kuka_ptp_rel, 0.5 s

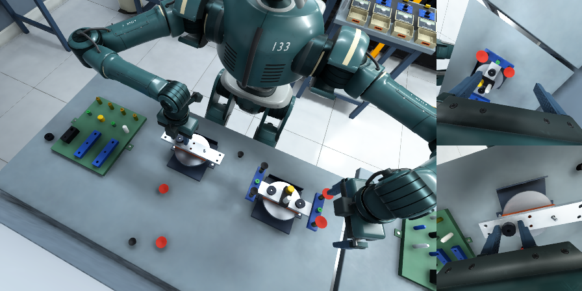R joints 83 41 -86 127 -96 94 -95, 340 -127 100, 1 -3 -100, 0 100 -3, 36. L joints 93 70 -76 108 -83 107 -31, 407 346 216, -1 1 -100, 94 33 -1, 110. Torso joints 402. Base. Camera 629 108 757, -44 -15 -89, -43 90 6

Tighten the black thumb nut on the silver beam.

R: PTP_REL {A1 -1.25, A2 -0.19, A3 1.36, A4 -0.03, A5 -0.47, A6 1.09, A7 22.35}
R: GRIP(15.3)
L: PTP_REL {A1 0.01, A2 0.08, A3 0.01, A4 0.05, A5 0.02, A6 -0.01, A7 -0.02}
